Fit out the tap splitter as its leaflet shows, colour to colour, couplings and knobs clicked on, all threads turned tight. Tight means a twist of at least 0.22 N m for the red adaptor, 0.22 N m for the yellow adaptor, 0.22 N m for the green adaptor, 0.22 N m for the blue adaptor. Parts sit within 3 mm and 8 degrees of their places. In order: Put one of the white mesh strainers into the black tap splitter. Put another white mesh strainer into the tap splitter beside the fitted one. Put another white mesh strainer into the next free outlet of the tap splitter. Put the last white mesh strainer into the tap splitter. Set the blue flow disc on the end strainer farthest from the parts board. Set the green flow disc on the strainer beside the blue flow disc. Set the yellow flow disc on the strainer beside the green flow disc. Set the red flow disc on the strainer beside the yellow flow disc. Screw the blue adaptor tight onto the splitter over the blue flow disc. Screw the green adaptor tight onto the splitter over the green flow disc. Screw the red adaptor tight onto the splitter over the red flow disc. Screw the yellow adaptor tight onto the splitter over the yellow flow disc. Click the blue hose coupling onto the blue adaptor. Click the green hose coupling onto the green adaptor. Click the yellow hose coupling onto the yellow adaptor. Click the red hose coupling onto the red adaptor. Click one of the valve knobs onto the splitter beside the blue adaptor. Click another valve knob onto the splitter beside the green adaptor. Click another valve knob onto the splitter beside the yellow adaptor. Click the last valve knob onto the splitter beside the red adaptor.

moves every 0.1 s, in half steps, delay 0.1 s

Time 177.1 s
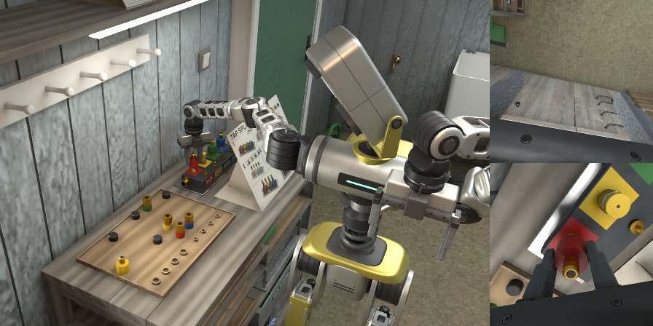C531 R465740650500600500591500542036e518664606 L578639420500600500590500456110e646597441

R500502502500588500500
R500502500500606500500
R500502500500610500500
R500502502500610500500e494492499
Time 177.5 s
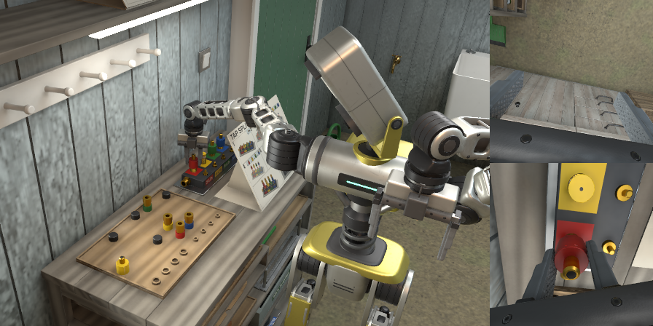C531 R465740650500600500598500479036e517663606 L578639420500600500590500456110e646597441

R500502502500610500500
R500502502500610500500
R500502502500610500500
R500502502500610500500
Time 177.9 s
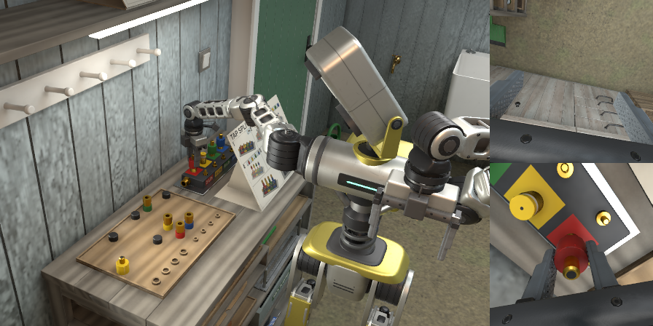C531 R465740650500600500550500413036e517662606 L578639420500600500590500456110e646597441

R500502502500610500500e494492499
R500502502500610500500
R500502502500610500500
R500502502500610500500
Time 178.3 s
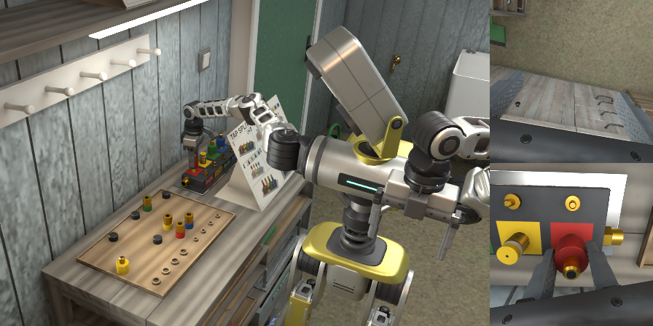C531 R465740650500600500470500405036e516661606 L578639420500600500590500456110e646597441

R500502502500610500500e494488497
R500502502500610500500
R500502502500610500500
R500502502500610500500
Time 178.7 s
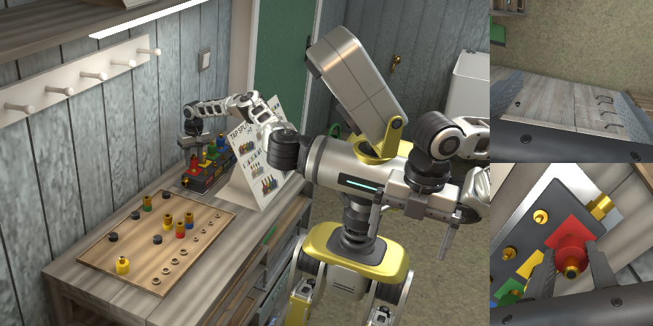C531 R465740650500600500414500449036e515659606 L578639420500600500590500456110e646597441

R500502502500610500500
R500502502500610500500e490490498
R500502502500610500500
R500502502500610500500
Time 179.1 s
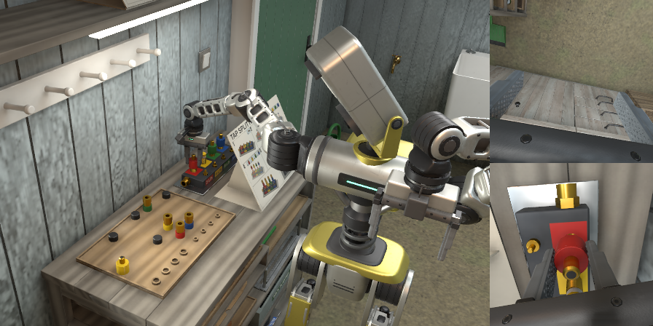C531 R465740650500600500408500539036e513657606 L578639420500600500590500456110e646597441

R500502502500610500500
R500502502500610500500
R500502502500610500500
R500502502500610500500e488488496 Le502500500
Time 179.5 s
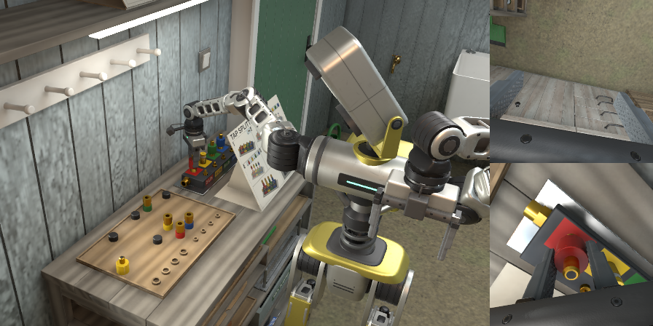C531 R465740650500600500467500594036e512656605 L578639420500600500590500456110e646597441

R500502502500602500500
R500502502500564500500
hold
R500502502500504500500
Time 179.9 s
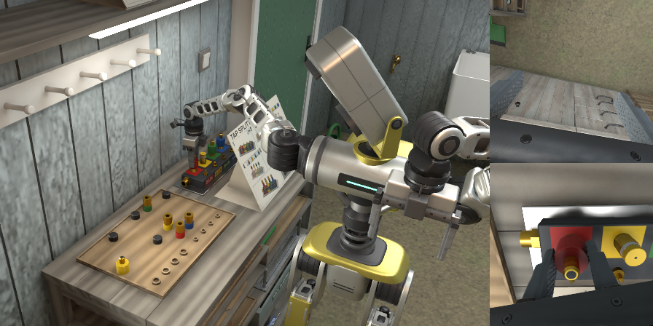C531 R465740650500600500525500597036e511654605 L578639420500600500590500456110e646597441

hold
hold
R500500502500498500510
R500500502500492500500
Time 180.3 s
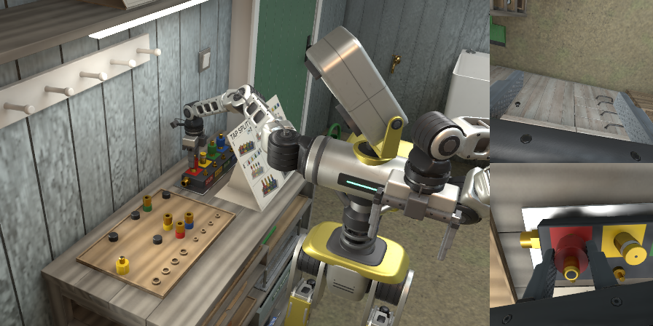C531 R465740650500600500526500596037e511654605 L578639420500600500590500456110e646597441

R500500500500456500500
R500500498500416500500
R500500498500400500500
R500500500500398500500
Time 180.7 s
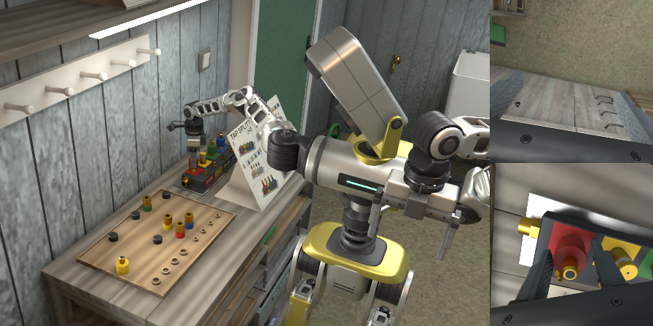C531 R465740651500600500484500599046e512655605 L578639420500600500590500456110e646597441

R500500500500396500500e504506503
R500500500500396500500
R500500500500396500500
R500500500500398500500
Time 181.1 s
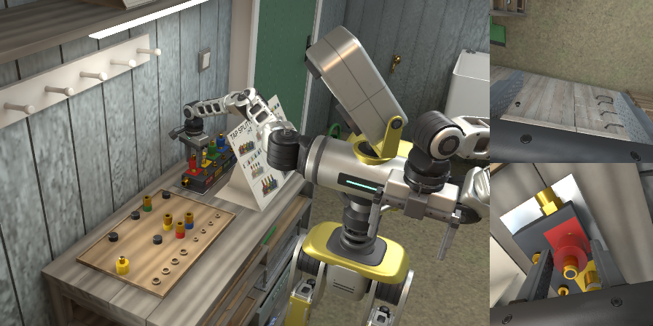C531 R465740651500600500419500559046e513656606 L578638421500600500590500456110e646597441

R500500500500398500500
R500500500500396500500e504506501
R500500500500396500500
R500500500500398500500
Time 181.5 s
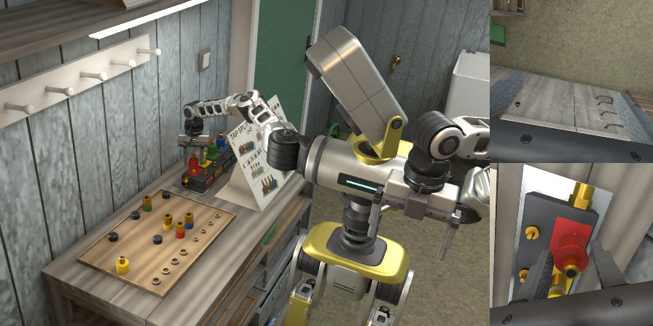C531 R465740651500600500401500485046e515658606 L578639421500600500590500456110e646597441

R500500500500398500500e502504500
R500500500500396500500
R500500500500396500500
R500502500500398500500
